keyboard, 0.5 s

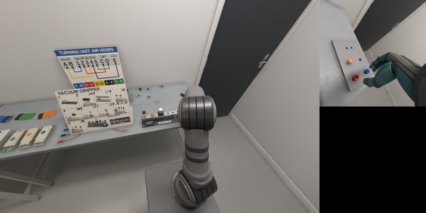R 255 553 519, 0 100 -1, 79 1 61, 31, tips 13 18 105, 18 61 105, 3 61 106. Base. Camera 1518, 0 72 69, 100 0 0

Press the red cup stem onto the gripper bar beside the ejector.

> f34 x1
